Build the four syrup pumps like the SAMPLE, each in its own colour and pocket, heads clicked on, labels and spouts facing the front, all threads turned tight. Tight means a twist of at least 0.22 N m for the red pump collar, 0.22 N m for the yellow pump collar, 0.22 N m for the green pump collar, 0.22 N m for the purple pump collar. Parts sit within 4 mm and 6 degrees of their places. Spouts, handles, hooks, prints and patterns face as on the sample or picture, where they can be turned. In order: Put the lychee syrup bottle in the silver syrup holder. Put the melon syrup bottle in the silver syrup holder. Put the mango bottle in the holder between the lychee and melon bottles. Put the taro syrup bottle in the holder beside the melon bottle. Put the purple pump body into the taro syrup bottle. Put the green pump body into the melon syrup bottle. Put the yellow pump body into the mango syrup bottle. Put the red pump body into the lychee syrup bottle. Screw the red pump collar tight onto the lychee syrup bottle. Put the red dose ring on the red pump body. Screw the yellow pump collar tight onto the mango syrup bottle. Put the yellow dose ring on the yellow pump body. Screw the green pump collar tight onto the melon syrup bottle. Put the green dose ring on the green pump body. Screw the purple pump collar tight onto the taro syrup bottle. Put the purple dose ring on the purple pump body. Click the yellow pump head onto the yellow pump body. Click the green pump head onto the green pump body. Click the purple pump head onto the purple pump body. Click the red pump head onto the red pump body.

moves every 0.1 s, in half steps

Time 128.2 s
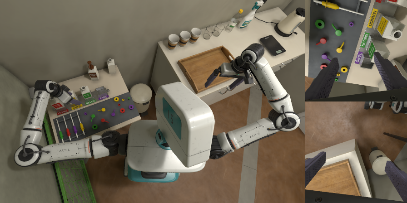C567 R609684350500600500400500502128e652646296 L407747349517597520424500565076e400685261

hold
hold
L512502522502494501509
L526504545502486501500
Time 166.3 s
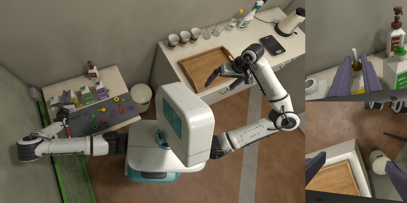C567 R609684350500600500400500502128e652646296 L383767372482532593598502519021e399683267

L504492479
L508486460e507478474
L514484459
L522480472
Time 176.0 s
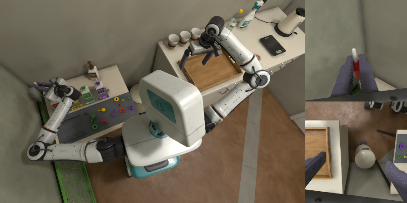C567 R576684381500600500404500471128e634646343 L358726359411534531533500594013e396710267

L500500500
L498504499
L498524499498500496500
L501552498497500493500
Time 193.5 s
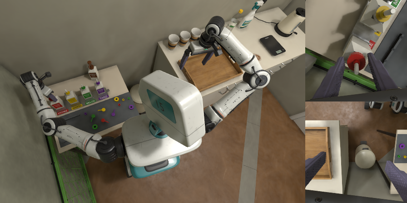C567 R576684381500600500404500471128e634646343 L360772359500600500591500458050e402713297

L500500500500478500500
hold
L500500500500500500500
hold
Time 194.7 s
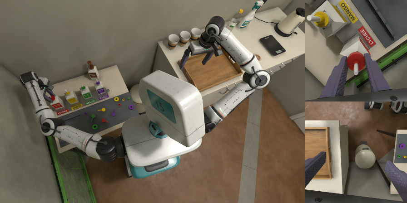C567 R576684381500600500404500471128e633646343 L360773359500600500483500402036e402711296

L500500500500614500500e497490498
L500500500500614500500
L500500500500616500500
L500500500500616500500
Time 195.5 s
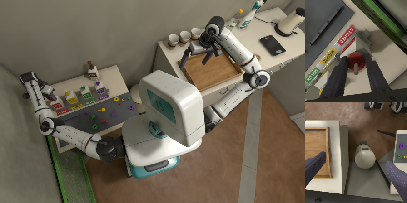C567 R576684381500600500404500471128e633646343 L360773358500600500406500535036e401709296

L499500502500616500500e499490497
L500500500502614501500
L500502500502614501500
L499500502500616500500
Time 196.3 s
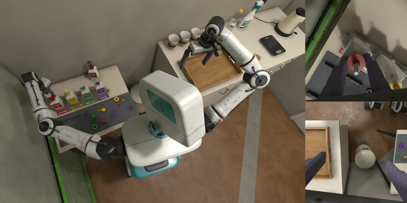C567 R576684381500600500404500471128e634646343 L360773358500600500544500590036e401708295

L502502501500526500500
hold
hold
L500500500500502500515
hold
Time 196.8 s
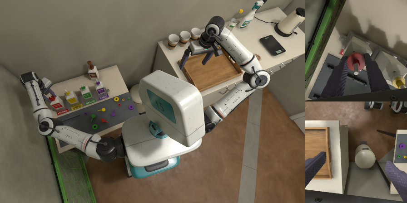C567 R576684381500600500404500471128e634646343 L360773358500600500548500588035e401708295

hold
hold
hold
hold
L500486500
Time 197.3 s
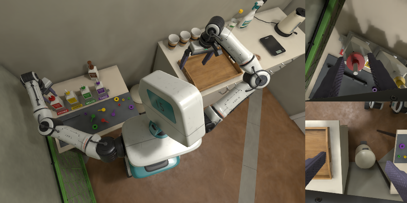C567 R576684381500600500404500471128e634646343 L360773359500600500549500587050e401708295

L500462500
L500436500500500500480
L503416499e495460504
L516420501
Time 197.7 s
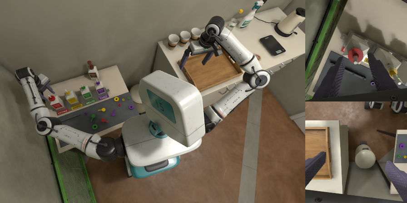C567 R576684381500600500404500471128e633646343 L360760359499600500549500587050e400702295

L538440503
L563470504
L587494507
L602514507499500497500
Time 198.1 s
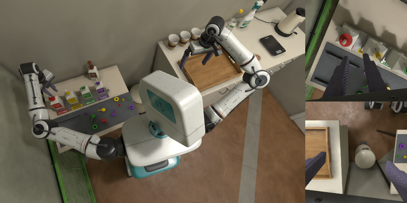C567 R576684381500600500404500471128e633646343 L374752360499600500549500587030e398702290

L605528506
L603536508
L602542507
L601544508
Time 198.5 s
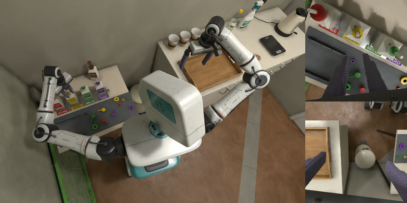C567 R576684381500600500404500471128e633646343 L396759361499600500549500587030e398707288

L601546508e506520509
L599548507e508518514
L596550508
L595550507
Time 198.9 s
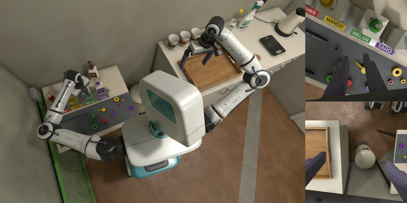C567 R576684381500600500404500471128e633646343 L418770363499600500549500587030e400711291

L596550508
L595552507
L595554507
L595554507
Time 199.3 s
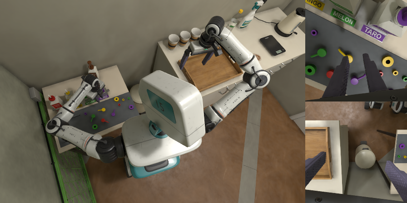C567 R576684381500600500404500471128e633646343 L439781365500600500549500587030e405719298

L592554508
L590554507
L590554507
L578548506
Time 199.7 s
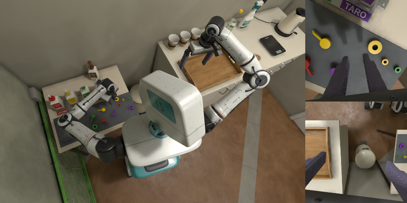C567 R576684381500600500404500471128e633646343 L460793366500600500549500587030e414728307

L561538505
L536522503
L514510500
hold
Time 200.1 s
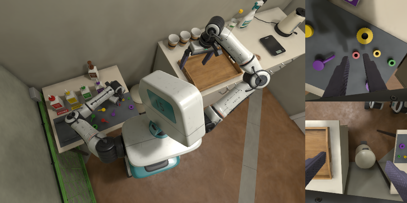C567 R576684381500600500404500471128e633646343 L469799367500600500549500587030e419732311

hold
hold
L499524502
L500546500
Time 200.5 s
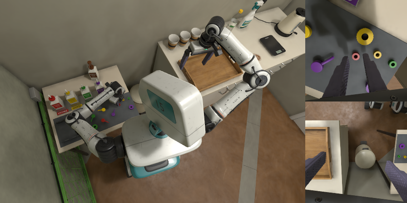C567 R576684381500600500404500471128e633646343 L469803367500600500549500587030e419732310

L500546500
L500536500
L500520500
L500506500
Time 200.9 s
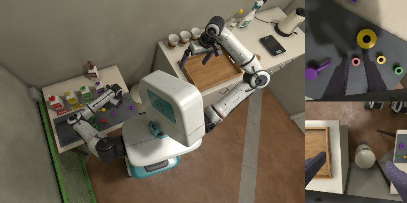C567 R576684381500600500404500471128e633646343 L469809367500600500549500587030e420735310

hold
L500500500500500500482
L500500500
hold
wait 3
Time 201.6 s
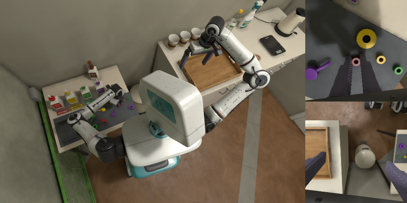C567 R576684381500600500404500471128e633646343 L469809367500600500549500587017e420735310

L500496500
L500476500
L496452500
L480430497
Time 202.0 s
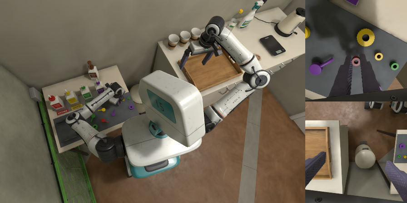C567 R576684381500600500404500471128e633646343 L468802367500600500549500587017e419733310

L464418497e468456494
L444422496
L429430496
L420436495
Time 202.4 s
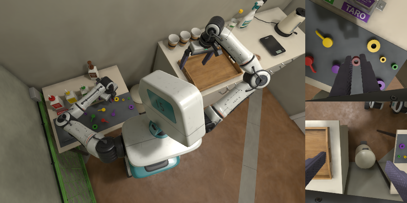C567 R576684381500600500404500471128e634646343 L455785366500600500549500587017e411724306

L414442494
L412450495
L410454493
L407456494
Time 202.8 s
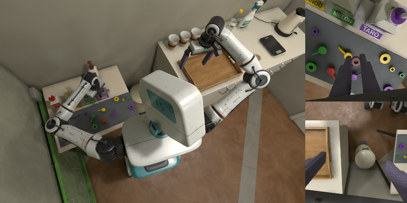C567 R576684381500600500404500471128e634646343 L435773364501600500549500587017e404716298

L405458493
L405460493
L405462493
L404466492
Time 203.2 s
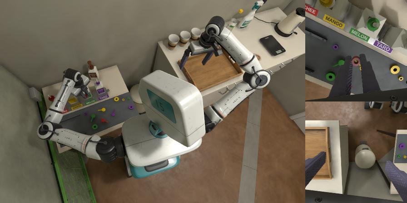C567 R576684381500600500404500471128e634646343 L414765363501600500549500587017e400711291

L403466494
L403468494
L403468494
L403470494
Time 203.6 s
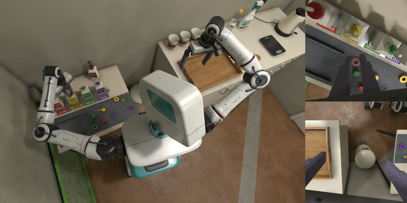C567 R576684381500600500404500471128e634646343 L392757361501600500549500587017e398706288

L400472494
L400474494
L403476494
L412482495
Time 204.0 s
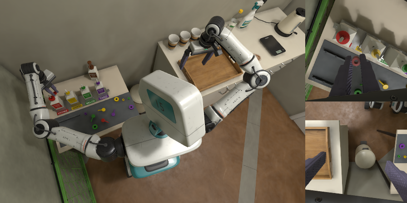C567 R576684381500600500404500471128e634646343 L370752359501600500549499587017e399702292

L422488496
L447494498
L471498498
L486500500
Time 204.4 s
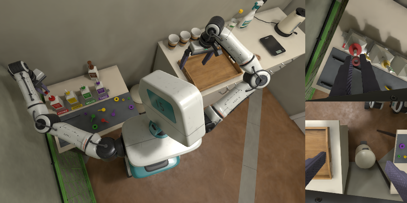C567 R576684381500600500404500471128e634646343 L360750359501600500549500587017e400699297

hold
hold
hold
L500520500
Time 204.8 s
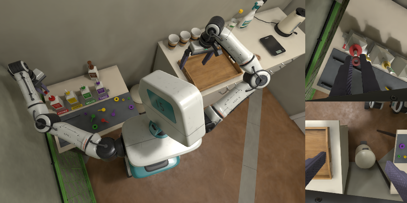C567 R576684381500600500404500471128e634646343 L360751359500600500549500587017e400699298

L499536497
L498536499
L500528500
L502524501
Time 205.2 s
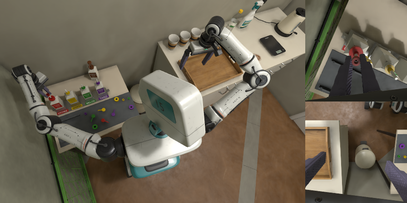C567 R576684381500600500404500471128e634646343 L360758359500600500549500587017e400702297

L500522500e498502492
L500524500
L500524500
L500522500
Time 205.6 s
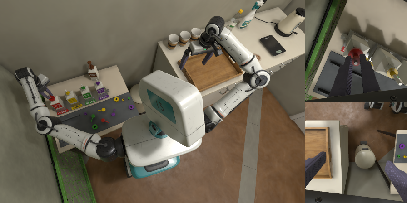C567 R576684381500600500404500471128e633646343 L360764359500600500549500587017e400703296

L500518500
L500512500
hold
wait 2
L500500500500500500513
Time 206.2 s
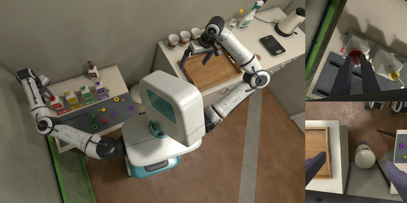C567 R576684381500600500404500471128e633646343 L360766359500600500549500587017e400704296

hold
hold
hold
L500488500
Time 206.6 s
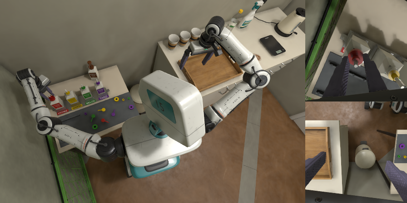C567 R576684381500600500404500471128e633646343 L360766359500600500549500587030e400704296

L500466500
L504458498500496500500
L513466494500490500500
L533486488500476500522
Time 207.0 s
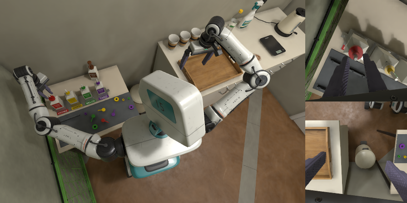C567 R576684381500600500404500471128e633646343 L361758358500600500546500589030e399702294

L564504481500456500500
L587518474500442500500
L603528474501434498500
L610534479499428497500
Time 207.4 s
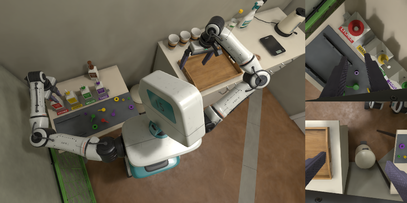C567 R576684381500600500404500471128e633646343 L379761353499600501506499600047e396706280

L610536486499426497500
L610538493499428497500e500508486
L610542498499428497500
L608542504499426497500
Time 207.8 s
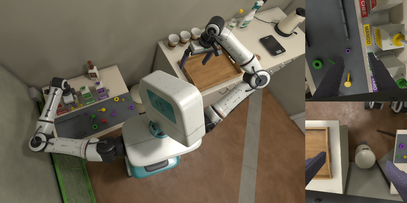C567 R576684381500600500404500471128e633646343 L403770351499600500453499588052e396708276

L609544511499426497500
L605544516501428498500
L604546522501428498500
L601546530499428497500
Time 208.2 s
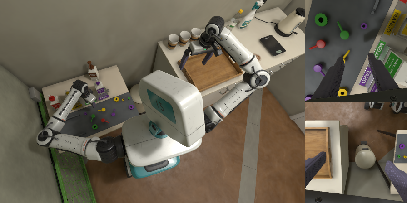C567 R576684381500600500404500471128e633646343 L426780354499600500413499550052e399716284

L599546538499428497500
L595548545500426500500
L592548550500426500500
L586546556501428498500e557542568
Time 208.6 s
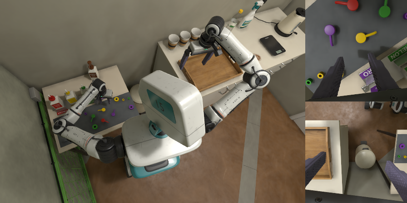C567 R576684381500600500404500471128e633646343 L448790364500600499400500496052e410728300

L577544562503430499500e562534567
L562536560502440501500
L543526548500456500500
L524516529501472498500
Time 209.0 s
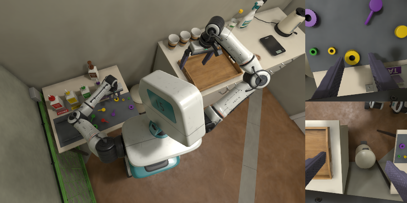C567 R576684381500600500404500471128e634646343 L461798376500600499412499453052e423734313

L509506512503488499500
hold
hold
hold
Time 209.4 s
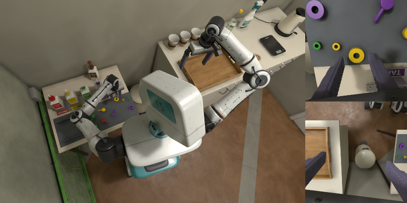C567 R576684381500600500404500471128e634646343 L463799378500600500414500449052e424735314

L498524499
L498546499
L500548500
L500534500500500500477
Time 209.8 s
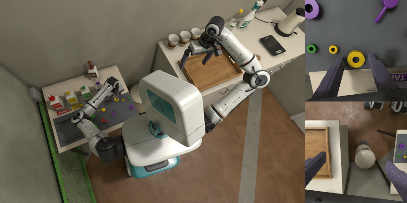C567 R576684381500600500404500471128e634646343 L462807378500600500414500449052e425738313

L500518500
L502506501
hold
L500500500
hold
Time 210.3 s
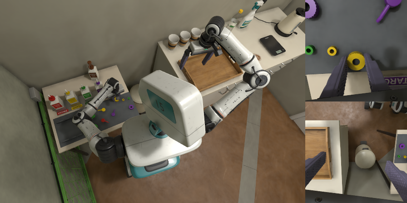C567 R576684381500600500404500471128e634646343 L462809378500600500414500449035e426738313

L500496500500500500493
L498474499500496500504
L497446498500486500500
L483424485500462500500
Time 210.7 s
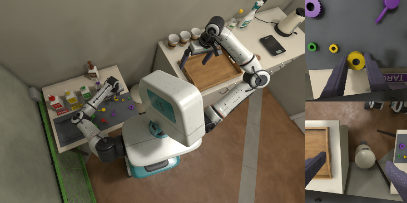C567 R576684381500600500404500471128e634646343 L462803378500600500417500445035e425737313

L467410473500440500500
L448410463500428500500e455474470
L432418458498426499500e446462462
L422426459498424499500e440448456
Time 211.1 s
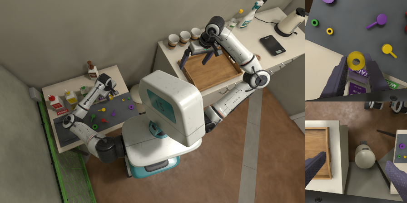C567 R576684381500600500404500471128e634646343 L451784370500600501454501411035e415731306

L414434461498424499500e441440454
L408440466498424499500e451450451
L404442473498424499500e459448453
L400446483498426499500e468450461
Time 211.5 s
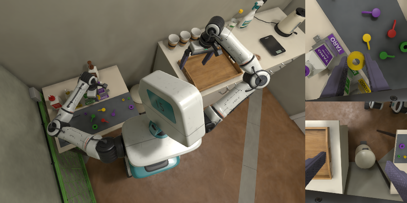C567 R576684381500600500404500471128e634646343 L431770363500600500512500401035e403719295

L397450488500426500500e476460466
L396454497499424502500e487474480
L394454507499424502500e493478496
L393458516499426502500
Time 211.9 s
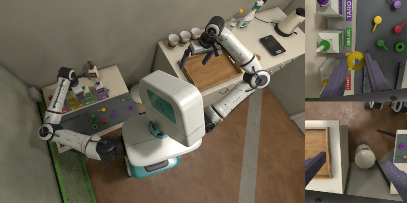C567 R576684381500600500404500471128e634646343 L408759362501600500564499423035e400712290

L395462524501428503500
L407468529501434503500
L422476531501442503500
L446484526501460503500
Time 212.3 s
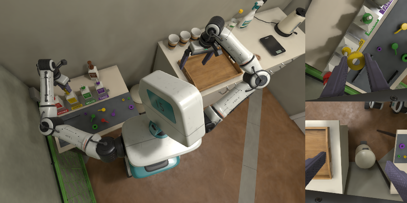C567 R576684381500600500404500471128e634646343 L388752367501600500594499465035e401707298

L470492519501478503500
L486498510501490503500
hold
hold
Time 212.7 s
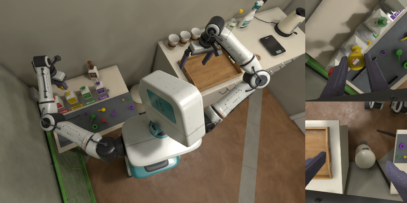C567 R576684381500600500404500471128e633646343 L383751370500600500597500476035e403706301

hold
L501524498
L499550497
L498566499
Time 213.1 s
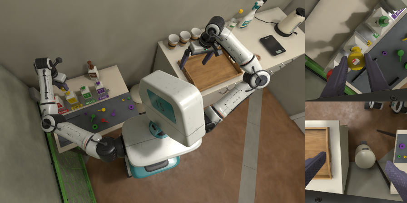C567 R576684381500600500404500471128e633646343 L383756370500600500597500476035e403709300

L500570500
L500558500
L500540500
L502528501
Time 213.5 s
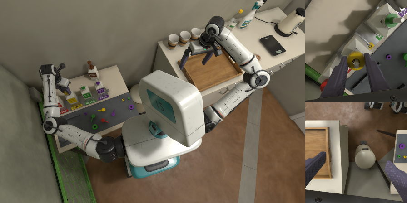C567 R576684381500600500404500471128e633646343 L383769370500600500597500475035e403714298

L502524501
L500516500
hold
hold
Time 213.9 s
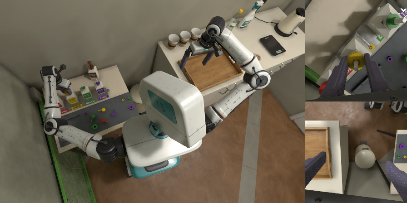C567 R576684381500600500404500471128e634646343 L383770370500600501597501476035e403714298

L498516499497546501500e498494503
L497514501497594501500e498490503
L497504501498608499500e499490502
L498504496500610500500
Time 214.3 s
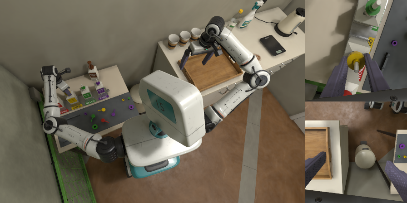C567 R576684381500600500404500471128e634646343 L383771370500600500570500428035e403713298

L500504496500610500500
L502504497500594500500
L502504501500518500500
L501504503500436500500
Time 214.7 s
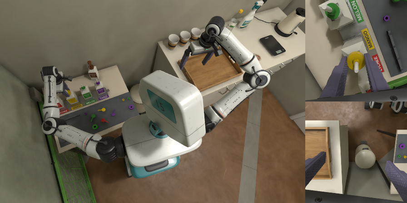C567 R576684381500600500404500471128e634646343 L384771370500600500523500403035e402713297

L499504502500398500500e501502503
L496504502500390500500
L497504501500388500500
L498504499500396500500
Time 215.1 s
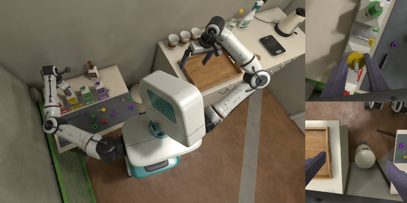C567 R576684381500600500404500471128e634646343 L383771370500600500586500449035e403714298

L498504499500436500500
L498506499500476500500
hold
hold
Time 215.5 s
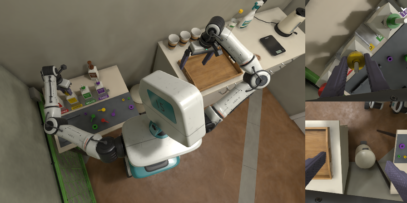C567 R576684381500600500404500471128e634646343 L383771370500600500597500475035e403714298

L498506499500548500500
L498506499500598500500
L498506499500616500500e495488497
L498506499500618500500
